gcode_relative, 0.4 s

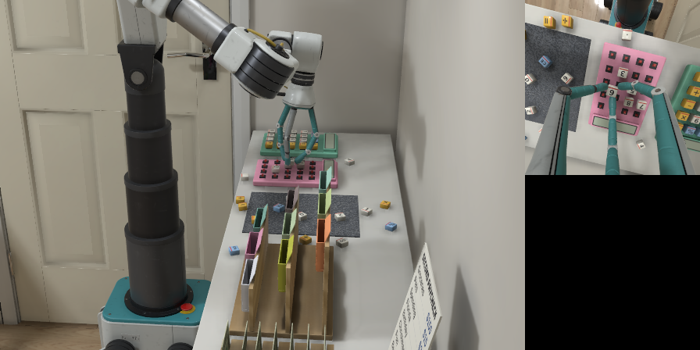R 372 4 64, -13 -8 -99, 27 95 -12, 22, tips 0 -17 200, 15 10 200, -15 9 199. Base. Camera 465 -1842 853, -8 91 -41, 100 9 0

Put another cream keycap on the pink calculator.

G91 G1 X-2.6 Y4.7 Z-10.3 A0.0 B-0.1 C0.3 S7.8
